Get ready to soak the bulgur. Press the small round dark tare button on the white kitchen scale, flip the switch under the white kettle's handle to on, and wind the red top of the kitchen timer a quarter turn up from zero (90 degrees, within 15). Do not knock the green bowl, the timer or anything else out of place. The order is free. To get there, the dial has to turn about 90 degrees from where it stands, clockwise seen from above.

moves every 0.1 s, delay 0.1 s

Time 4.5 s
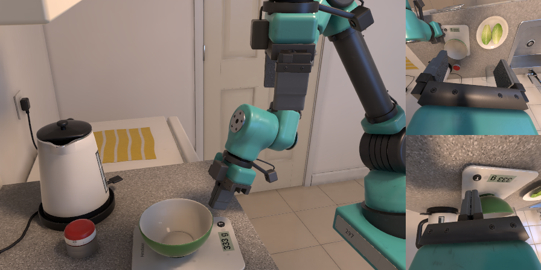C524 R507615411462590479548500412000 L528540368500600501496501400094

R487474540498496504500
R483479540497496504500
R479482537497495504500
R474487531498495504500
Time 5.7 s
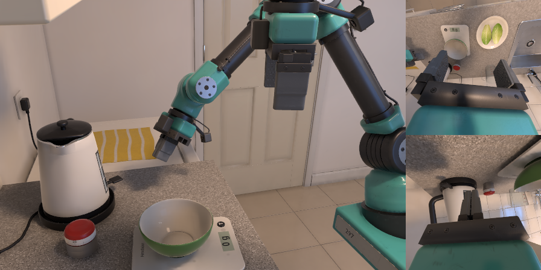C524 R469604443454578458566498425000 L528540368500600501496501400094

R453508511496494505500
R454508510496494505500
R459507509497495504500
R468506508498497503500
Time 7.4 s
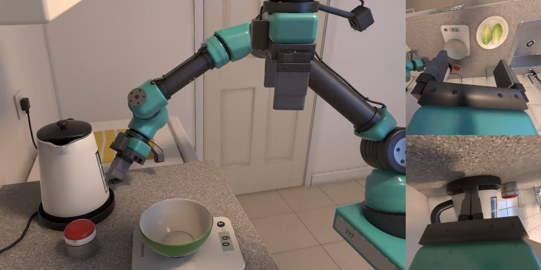C524 R440619447453571448574500433000 L528540368500600501496501400094

hold
hold
R503489502
R507477502
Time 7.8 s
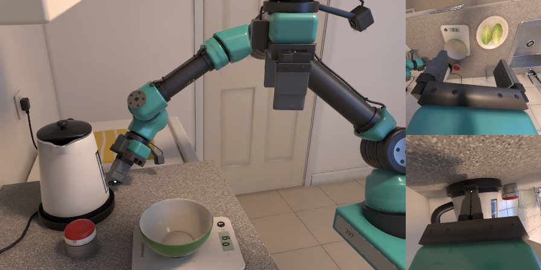C524 R440620447453571448574500433000 L528540368500600501496501400094

R513471493502503498500
R520471480504505495540
R524474469505507494540
R524480464505508493540
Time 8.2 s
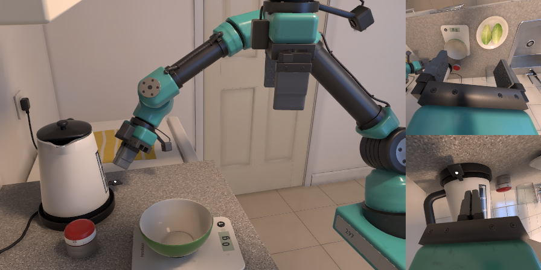C524 R447608442454575453571499429006 L528540368500600501496501400094

R521484460505508493534
R518487458506508493500
R513490455506508492500
R508492454506508492500
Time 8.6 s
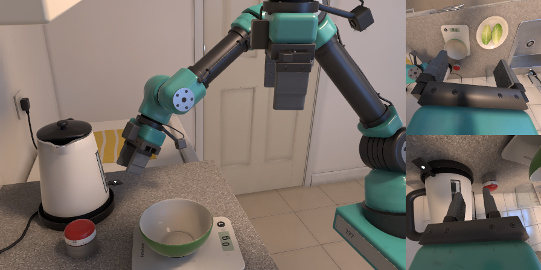C524 R456601424457583465562499421042 L528540368500600501496501400094

R501497454505508493500
R493501456505508493500
R483506461504507494500
R475509470503505496500
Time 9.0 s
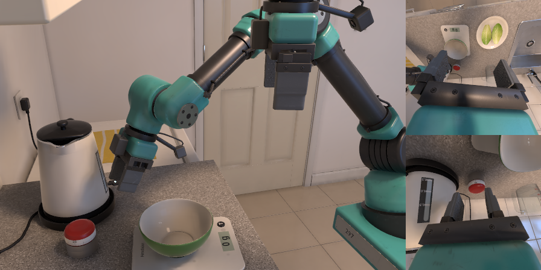C524 R455600404464590477552499414045 L528540368500600501496501400094

R469512478502503497500
R467513484502502498500
R471512490501502499500
R477510492
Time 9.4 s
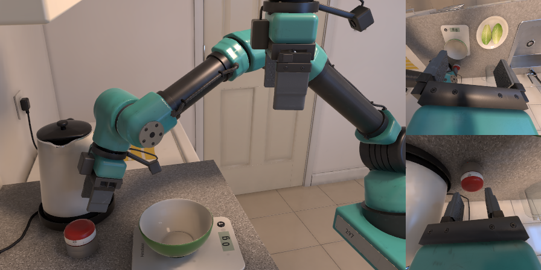C524 R442605395467593482547500412045 L528540368500600501496501400094

R487505496500500500500
hold
hold
hold
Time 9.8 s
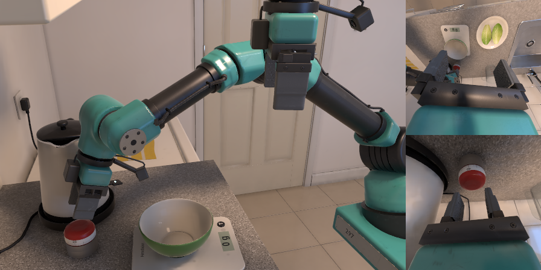C524 R437607394467593482547500412045 L528540368500600501496501400094

R491509494500496500500
R483518490500492500500
R487522492500494500500
R495516497500497501500
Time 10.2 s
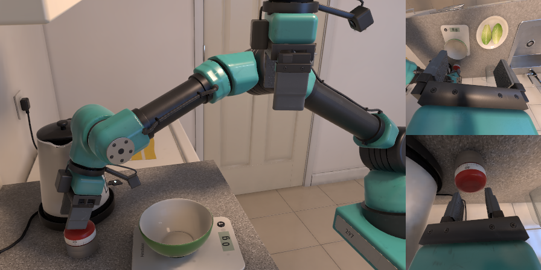C524 R433612391469593480553500415045 L528540368500600501496501400094

R498516499
R499516500500501500500
R499517500500509499500
R498517502500516499500
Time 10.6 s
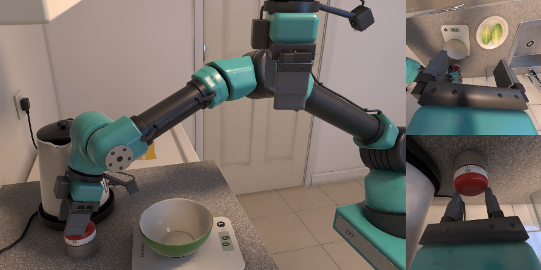C524 R432614391467592480553500415045 L528540368500600501496501400094

R498517502500519499500
R498517502500520499500
R499517503500521500500
R499517503500521500500
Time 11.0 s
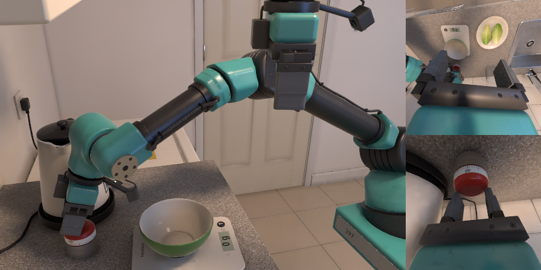C524 R431614392464593490527500404045 L528540368500600501496501400094

R499517503500520499500
R499517503500520499500
R499517504500521500500
R500517504500521500500
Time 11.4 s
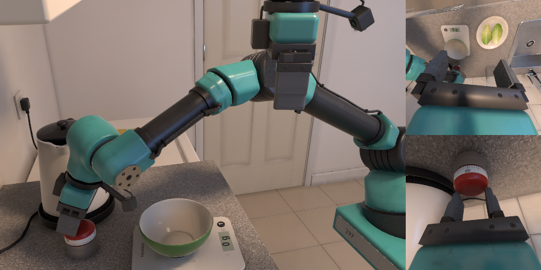C524 R431614393462593501498500400045 L528540368500600501496501400094

R500517504500521499500
R500517504500520499500
R500517504500520500500
R501517504501521500500
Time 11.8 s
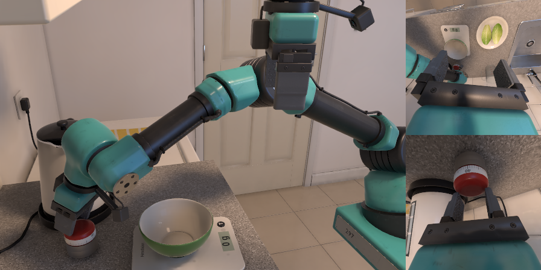C524 R432614394464593511468499405045 L528540368500600501496501400094

R501517504501521499500
R501517504500520499500
R501517504501520500500
R502517504501521500500
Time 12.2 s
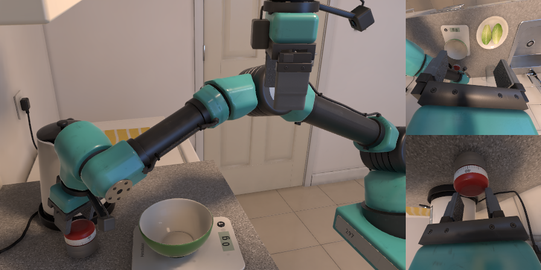C524 R432614395469593521442499419046 L528540368500600501496501400094

R502517504501521499500
R502517504501521499500
R502517504501520499500
R502517504501519499500
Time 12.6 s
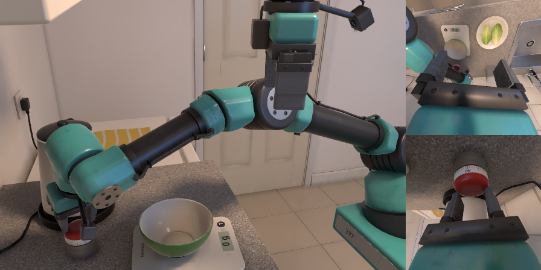C524 R433614396477593529420499439046 L528540368500600501496501400094

R502517503501513500500
hold
R500517502502501499500
hold
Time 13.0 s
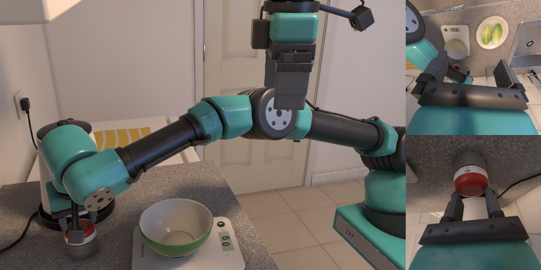C524 R434614396481593531413498451046 L528540368500600501496501400094

hold
R500504501
R502491500
R510476501501495500500
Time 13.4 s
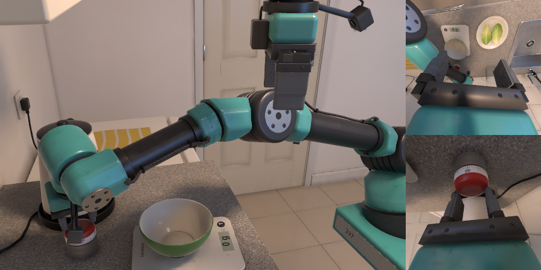C524 R434614396482593532413500451045 L528540368500600501496501400094

R520466502500490500540
R529468504500487500540
R534476504500484500540
R536479507500483500538
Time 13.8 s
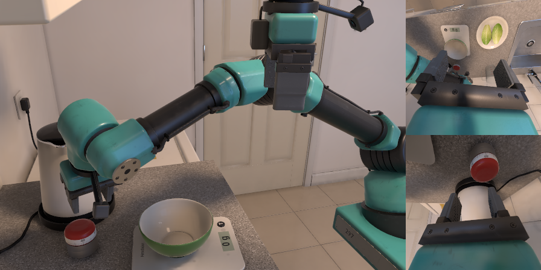C524 R443602397477593530421500438060 L528540368500600501496501400094

R536480508500482500500
R533480512500481500500
R526484518500482499500
R519487527500482499500
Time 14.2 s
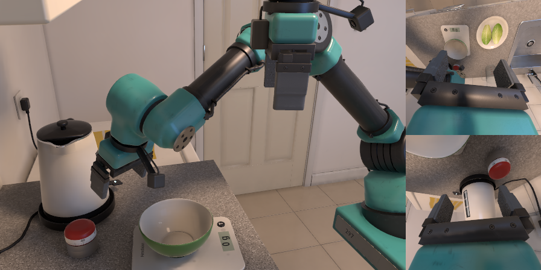C524 R458593402469592522442500419094 L528540368500600501496501400094

R510491534500482499500
R502494542500482499500
R493498547500483500500
R488500551499484500500
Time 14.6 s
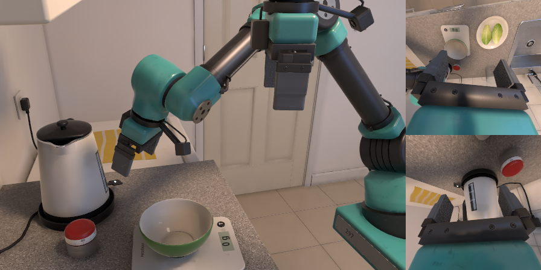C524 R461590418465593513466500406094 L528540368500600501496501400094

R485502552500484500500
R485503549500485500500
R485503551500485500500
R485502551500486500500
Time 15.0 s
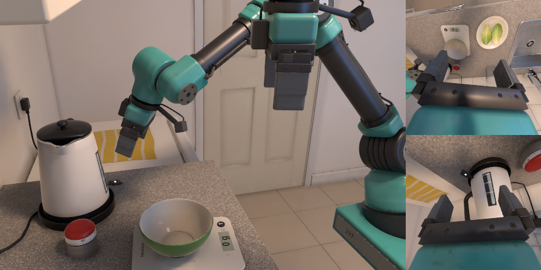C524 R455591441463593504489500401094 L528540368500600501496501400094

R484503551500485500500
R485502550500485500500
R486502549500486500500
R487502542500488500500
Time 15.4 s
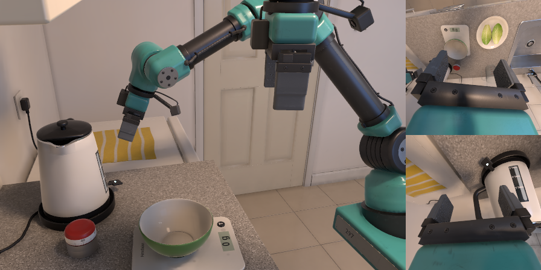C524 R448592463463593495512499401094 L528540368500600501496501400094

R490502532501490500500
R495501519501494500500
hold
R499500501
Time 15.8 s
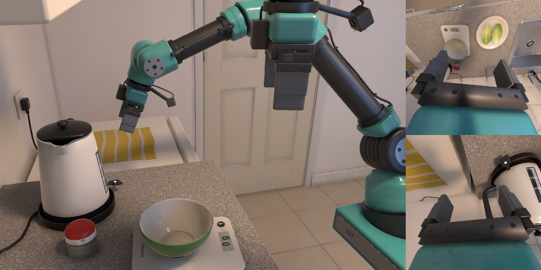C524 R444592475464593491524500403094 L528540368500600501496501400094

hold
hold
hold
hold
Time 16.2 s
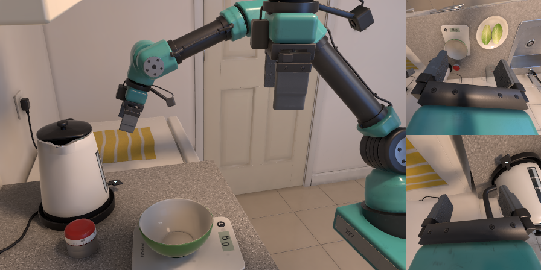C524 R444592475464593491524500403094 L528540368500600501496501400094

hold
hold
hold
hold
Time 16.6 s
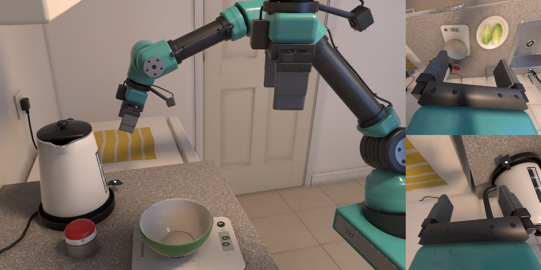C524 R444592475464593491524500403094 L528540368500600501496501400094

hold
hold
hold
hold
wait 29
done
